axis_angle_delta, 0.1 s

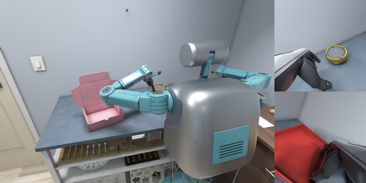R 516 -566 19, 9 -3 -100, -7 -100 2, 44, tips 16 6 125, 16 87 126, 6 44 74. L 526 121 125, 0 -38 -93, -100 -1 0, 49, tips 15 -3 124, 15 -91 125, 6 -44 75. Base. Camera -435 484 644, 85 -22 -48, -25 -97 -1

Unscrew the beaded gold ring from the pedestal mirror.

right position: -2.8 1.2 -0.1; rotation: -0.06 1.00 0.07 0.2; gripper: 4.4; thumb: -0.1 0.0 0.0; index: 0.0 0.0 0.0; middle: 0.0 0.0 0.0
left position: 0.0 0.0 0.0; gripper: 4.9; thumb: 0.0 0.0 0.0; index: 0.0 0.0 0.0; middle: 0.0 0.1 0.0
base: 0.0 0.0 0.0
